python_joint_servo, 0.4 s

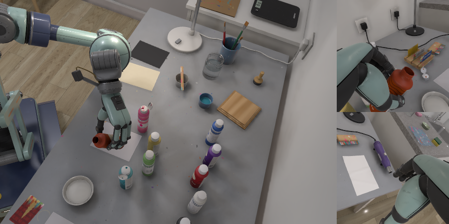R joints 110 15 -85 87 -107 90 -109, 589 18 1038, 0 0 -100, 100 0 0, 96, tips 15 -12 123, 21 106 124, 4 106 125, -13 107 122. L joints 18 69 15 113 70 -80 50, 513 444 977, 25 -39 -89, -91 -40 -8, 35, tips 16 -20 124, 20 -69 125, 4 -70 125, -13 -66 121. Torso joints 260. Camera 898 395 1722, -47 28 -83, 35 93 11
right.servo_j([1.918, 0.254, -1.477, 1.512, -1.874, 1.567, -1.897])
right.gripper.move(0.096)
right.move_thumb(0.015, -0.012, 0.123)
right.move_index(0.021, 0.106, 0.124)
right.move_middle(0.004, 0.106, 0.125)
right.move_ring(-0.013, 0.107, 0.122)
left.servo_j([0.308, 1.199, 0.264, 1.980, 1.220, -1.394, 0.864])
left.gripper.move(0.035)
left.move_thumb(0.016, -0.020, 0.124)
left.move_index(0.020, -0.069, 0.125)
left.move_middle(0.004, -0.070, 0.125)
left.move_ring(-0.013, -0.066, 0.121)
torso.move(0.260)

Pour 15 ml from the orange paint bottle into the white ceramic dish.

left.servo_j([0.545, 1.145, -0.198, 2.083, 0.920, -1.428, 0.969])
left.gripper.move(0.020)
left.move_thumb(0.016, -0.038, 0.121)
left.move_index(0.020, -0.059, 0.122)
left.move_middle(0.004, -0.066, 0.123)
left.move_ring(-0.012, -0.064, 0.121)
